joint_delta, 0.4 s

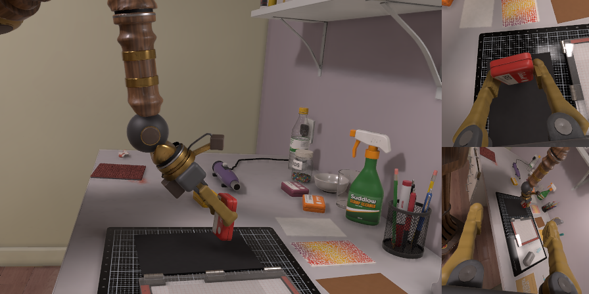R joints 143 50 31 120 14 -42 51, 377 -102 388, -9 91 -40, 89 26 38, 100. L joints 112 2 -7 105 45 35 5, 508 397 89, 46 52 -72, 79 -61 7, 55. Torso joints 434. Camera 918 -314 392, -50 84 -21, 85 52 8

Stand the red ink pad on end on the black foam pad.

R499500500500500500499500 L465438488485525548485490
